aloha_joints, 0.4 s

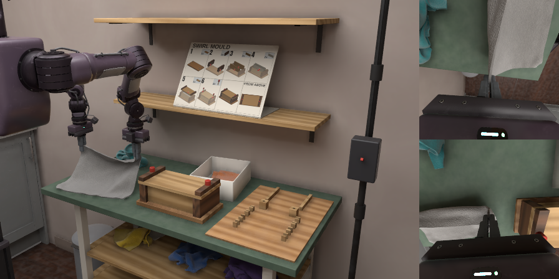R joints 92 11 -126 68 -57 15 -29, 559 -94 1004, 0 0 -100, 0 -100 0, 3. L joints 91 29 -125 72 -56 10 -133, 558 226 988, 0 0 -100, -100 -1 0, 3. Torso joints 933. Base. Camera -702 -1145 1588, 84 46 -30, 48 -88 0
[1.581, 0.503, -2.185, 1.259, -0.979, 0.179, -2.323, 0.03, 1.610, 0.190, -2.203, 1.186, -0.990, 0.257, -0.513, 0.02, 0.933, 0.000, 0.000, 0.000]

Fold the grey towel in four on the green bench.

[1.565, 0.463, -2.190, 1.176, -0.976, 0.215, -2.348, 0.00, 1.595, 0.166, -2.211, 1.133, -0.985, 0.276, -0.533, 0.00, 0.933, 0.000, 0.000, 0.000]
